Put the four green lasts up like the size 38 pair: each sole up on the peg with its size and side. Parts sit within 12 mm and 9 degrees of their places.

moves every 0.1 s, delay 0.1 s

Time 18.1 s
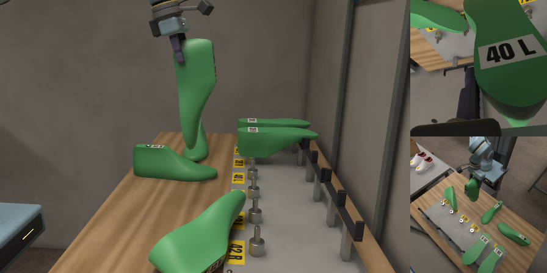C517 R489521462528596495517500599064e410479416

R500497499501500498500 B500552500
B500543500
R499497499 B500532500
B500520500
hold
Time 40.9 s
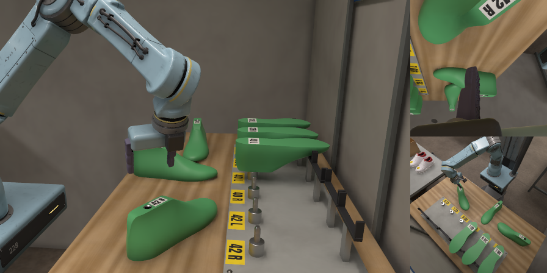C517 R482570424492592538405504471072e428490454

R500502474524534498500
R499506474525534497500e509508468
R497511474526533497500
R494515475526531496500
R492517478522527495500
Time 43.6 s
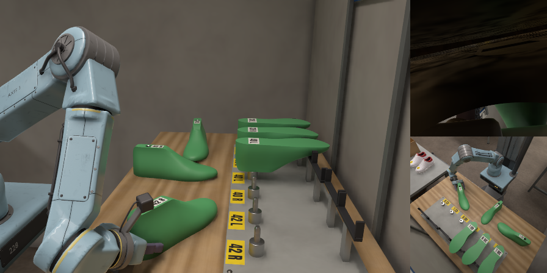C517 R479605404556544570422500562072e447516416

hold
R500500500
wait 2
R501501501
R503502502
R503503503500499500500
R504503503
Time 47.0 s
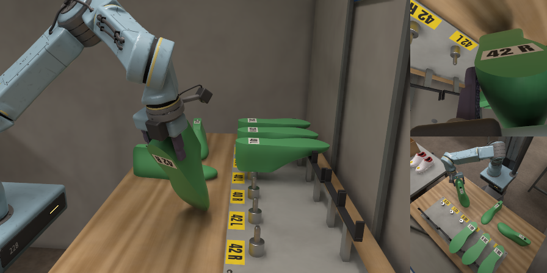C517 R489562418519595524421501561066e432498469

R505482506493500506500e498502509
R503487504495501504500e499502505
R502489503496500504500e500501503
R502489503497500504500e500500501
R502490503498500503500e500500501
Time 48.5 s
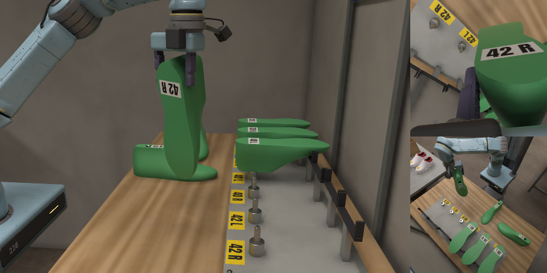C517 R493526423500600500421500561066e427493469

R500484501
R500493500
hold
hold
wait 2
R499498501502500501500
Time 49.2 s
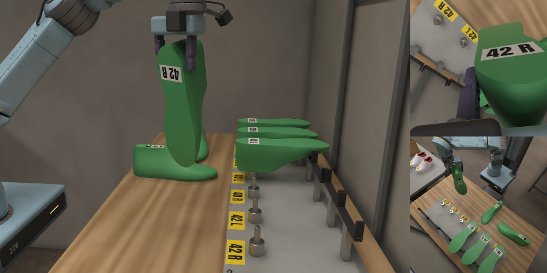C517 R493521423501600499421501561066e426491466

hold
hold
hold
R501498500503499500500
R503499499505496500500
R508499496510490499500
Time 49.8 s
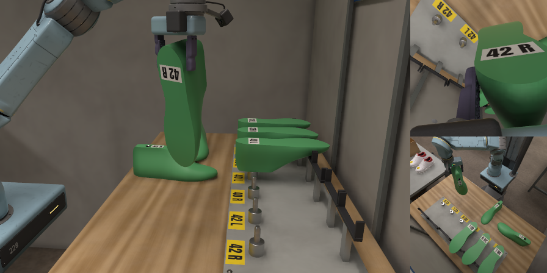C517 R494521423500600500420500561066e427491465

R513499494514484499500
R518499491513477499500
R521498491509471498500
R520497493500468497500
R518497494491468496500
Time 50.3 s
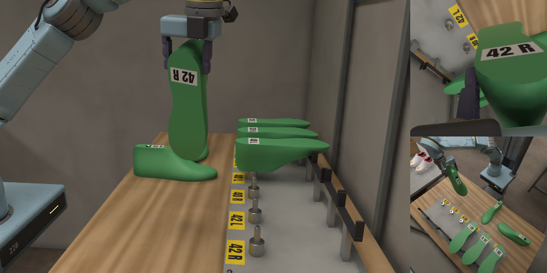C517 R502522420498598517404493528066e433494448

R515497497486467494500e505507505
R513497497485466493500e498500515
R510497498485465492500e489492518
R507497498486466492500e482486517
R505497498486465491500e476481516
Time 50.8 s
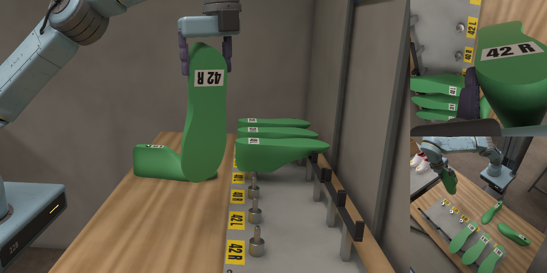C517 R511521417507599493406504466066e434495450

R505497498486465490500e471478512
R503498497487465489500e468477505
R502498496488465488500
R501497495490466487500
R501497494491468486500
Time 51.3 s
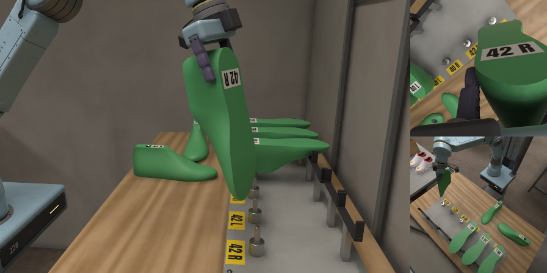C517 R514522415539591484449506414066e419483454

R507500493492473485500
R515502493493479484500
R526504494495487483500
R534504495497495483500
R539505495497499483500
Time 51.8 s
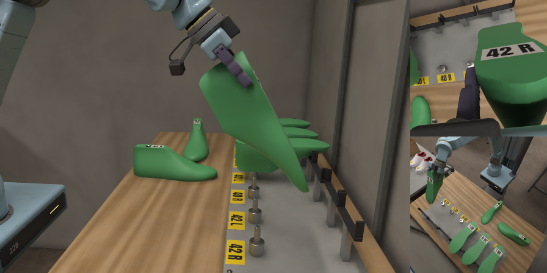C517 R522523412568573498494503400066e412478443

R541506495498501482500
R538507494498502483500
R536507495498502484500
R526507497499501488500e514512479
R514507497499501492500
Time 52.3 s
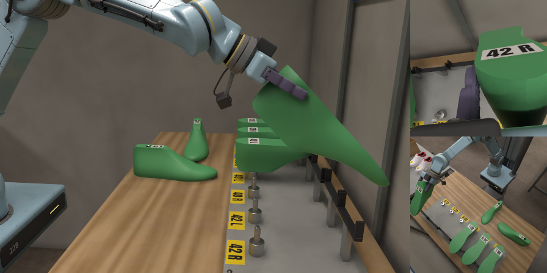C517 R544528410587549497496501400066e423485434

R508507498499501495500
R508507499499501495500
R507511499
R502514499
R498515500e498512458
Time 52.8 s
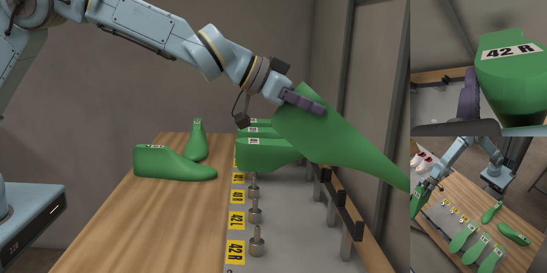C517 R550535409591541496495502400066e426490422

R495517501499500501500e498508473
R491518501499499504500e500501495
R489517504499499506500e501495515
R488513502499500506500e502493527
R489509501499500506500e502493530
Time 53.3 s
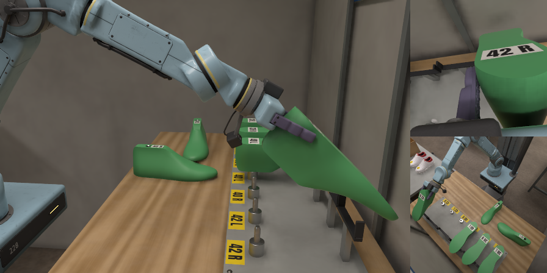C517 R546546409588548497495502400066e426491417

R489507501499500507500e503495530
R488508501499500509500e504498529
R485512500500501511500e504499529
R482515501500501515500e506501530
R481519501499500517500e508504529
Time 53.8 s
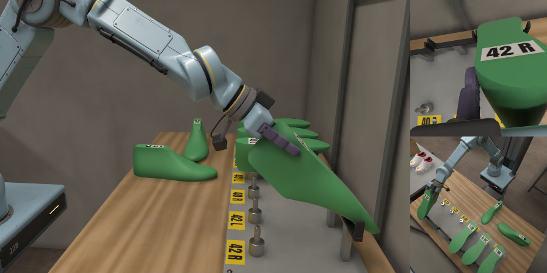C517 R540552410579561497495502400066e427489432

R482520501499500517500e510507524
R485520501500500516500e510508517
R488519501500500514500
R490520501500500513500
R491518501500500511500
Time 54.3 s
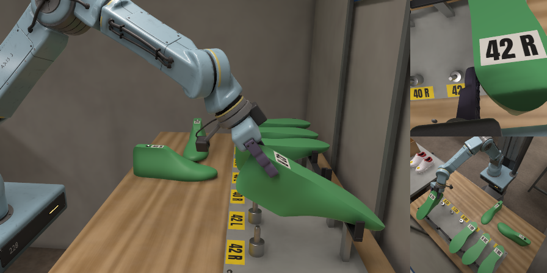C517 R531563411559581498495501400066e431492442

R493514501500500508500
R495510500500499506500
R498506500500499504500
hold
hold
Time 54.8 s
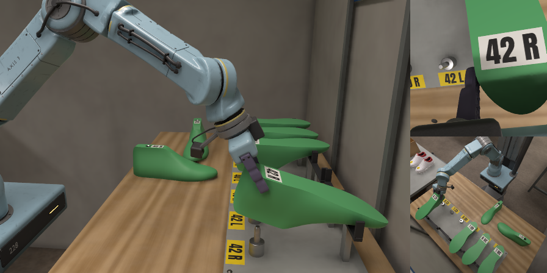C517 R528570411548588498495500400066e435495444

hold
R500501500
R499503500501500499500
R499504500500500497500
R499504500500500497500
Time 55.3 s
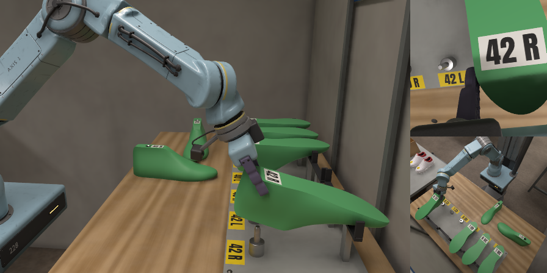C517 R528571411549587498494501400066e435495444

R499503500499500497500
R499503500499500497500
R499504500500500497500
R499504500500499497500
R498504500499500497500
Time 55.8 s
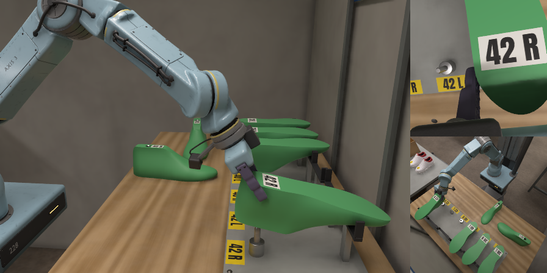C517 R528574411555583498494501400066e433494442

R498504500499500497500
R497504500499500497500
R497503500500500498500
R497503501500500498500
R497504501500500497500
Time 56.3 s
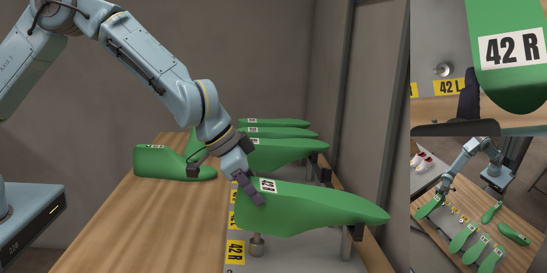C517 R527576411560580496495500400066e432492439

R497505501500500497500
R498505501500500497500
R498505501500500497500
R498505501500500497500
R498504501500500498500
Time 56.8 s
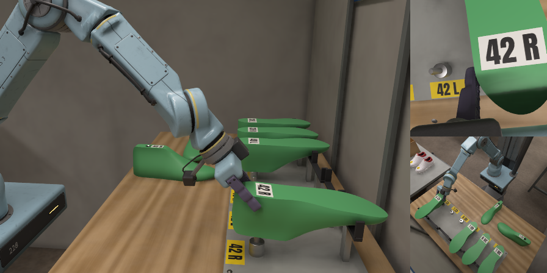C517 R525579411565576495494499400066e430491432

R498505501500500498500
R498505501501500497500
R498506501501499497500
R498506501500499498500
R497505501500500498500
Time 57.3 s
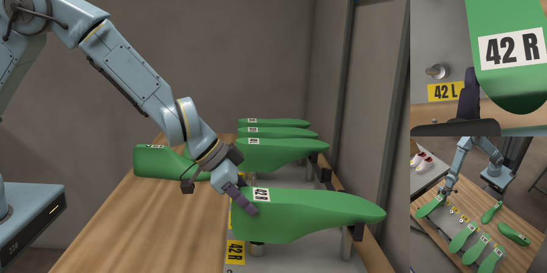C517 R524582411569572495494499400066e427492419

R497505501500499498500e496509468
R497504501501499498500e496510469
Re498506484
R499500501500500500500e500502497
R499500501500500500500e501500501
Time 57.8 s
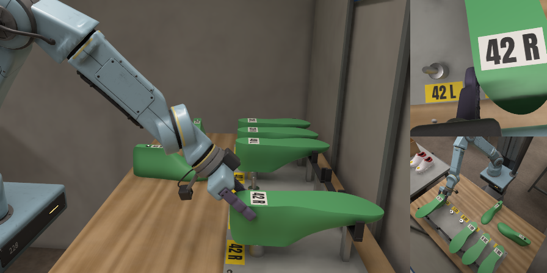C517 R524584411572570495494499400066e425496405

Re500500501
Re500500500
Re500501500
Re500500500
R499499500
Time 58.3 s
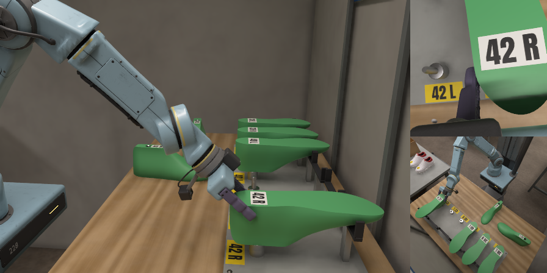C517 R524584411572570495494499400066e425496405

hold
hold
hold
R500500500500500500510
hold
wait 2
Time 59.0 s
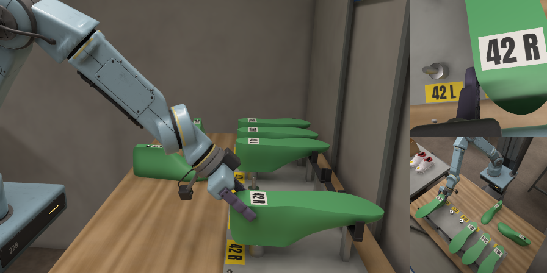C517 R524583411572570495494499400072e425496405

hold
R499499501
R497498501
R493493502
R488486502
R484479508501498499500
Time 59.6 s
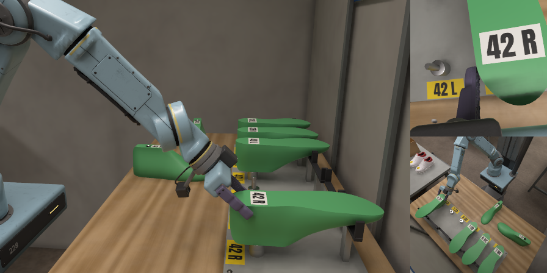C517 R521581412572570495494499400072e424494405

R482477514502496499500
R484478527503491500500
R488481542504484501500
R491485553506481501500
R493487560506479501500
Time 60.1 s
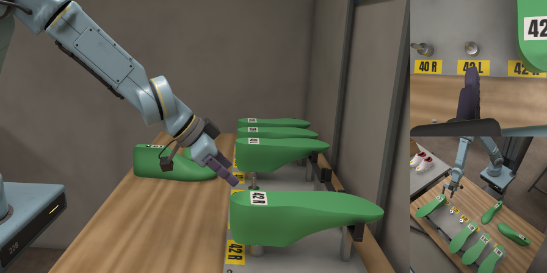C517 R514570426571569511512504401072e414485411

R494489563505479501500
R494491564504480501500e506498518
R494494564503481501500e508499520
R493497563502482501500e510501520
R493499562501483501500e512503520
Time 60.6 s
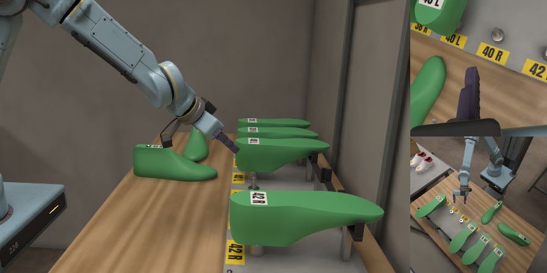C517 R510565461560569541547512412072e415483419

R492500561500483500500e513504522
R492501562500483500500
R491501562499484501500
R491501562498484501500
R490501561498484500500
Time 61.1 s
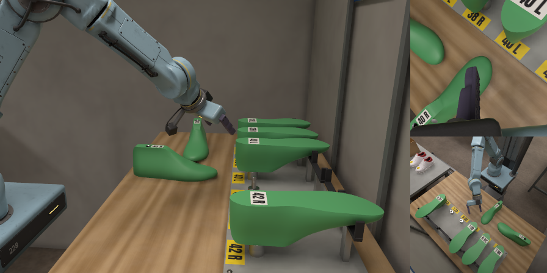C517 R506566494543570557572512431072e422485433

R490503560498485500500
R490502560498485500500
R489503561497485500500
R489503560497485499500
R488504560497485499500
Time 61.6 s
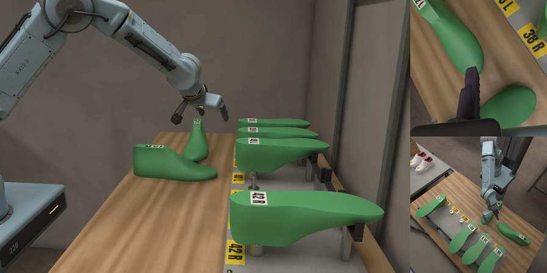C517 R500567528525573564589509455072e429490451

R488506559496485499500
R487509559496485498500
R487511557496486498500
R486513553496487498500e503524543
R485515551496487498500e502525541
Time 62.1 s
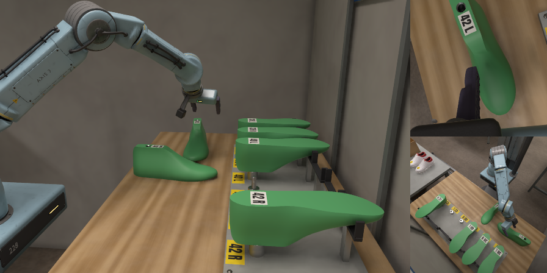C517 R494572559509577563598505480072e434501473

R487514544497489498500e502525535
R490513535498491498500
R492509523498494499500
R496505513499497499500
R499502505
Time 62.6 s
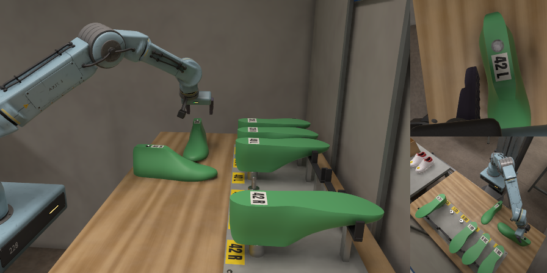C517 R488578578501580559600501497072e434513490

hold
R500500500500500500500
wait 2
R501502500
R501504500
R501512501
R501520501
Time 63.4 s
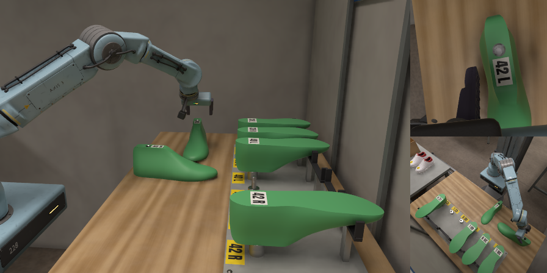C517 R488580579501580559600501498072e435515492

R501524501
R501523500
R500520500
R500517500
R499511500
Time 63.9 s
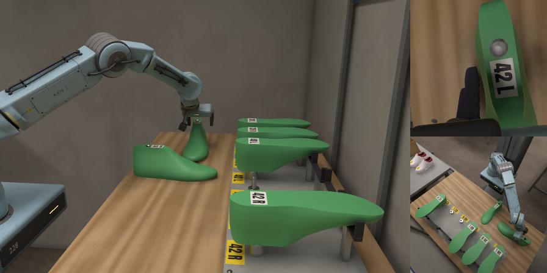C517 R488591580501580559600501498072e438520492

R500506500500500499500
R500502500
hold
hold
R500500500
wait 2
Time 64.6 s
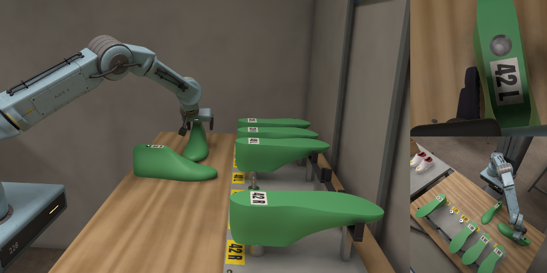C517 R488594580502580559600500498072e438521492

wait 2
R501500500500500500460
R501500500500500500460
R500500500500500500460
R500499500500500500460
R500499500500500500460
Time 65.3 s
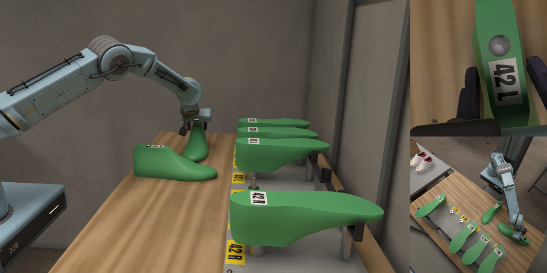C517 R488594579502580559600500498047e438521492

R500500500500500500490
R500500500500500500490
R499500500500500500490
hold
R499499499499499500500
R498499498498496500500
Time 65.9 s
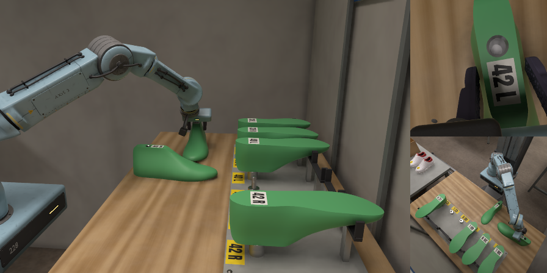C517 R488594579501581559600500498046e438521492

R495498494496491500500
R491497490493486499500
R487497486490481499500
R485497484488478497500
R484497483486477495500
